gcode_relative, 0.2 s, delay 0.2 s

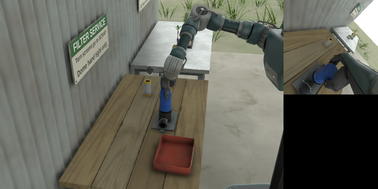R 555 -89 159, -1 0 -100, 6 -100 0, 49, tips 15 14 124, 24 78 125, 6 78 125, -10 43 56, -22 42 51. Camera 699 1223 898, -2 -87 -49, -100 3 -2

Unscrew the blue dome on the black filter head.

G91 G1 X1.1 Y0.2 Z1.0 A0.3 B-0.3 C24.5 S34.3
